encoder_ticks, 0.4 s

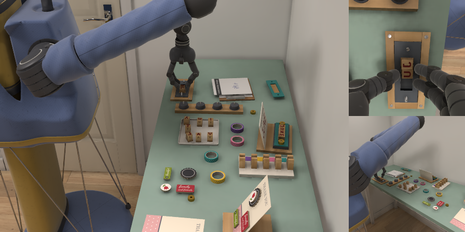R joints 115 0 -105 114 -65 17 31, 524 208 49, -2 1 -100, -99 11 2, 25, tips 0 -25 177, 15 23 178, -15 23 178. Torso joints 524. Base. Camera 575 -1553 985, -5 84 -53, 100 3 -4
3355,2046,856,3347,1303,2244,2401,25,0,-25,177,15,23,178,-15,23,178,524,0,0,2048

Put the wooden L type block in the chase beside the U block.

3401,2126,840,3411,1318,2270,2151,25,0,-25,177,15,23,178,-15,23,178,524,0,0,2048
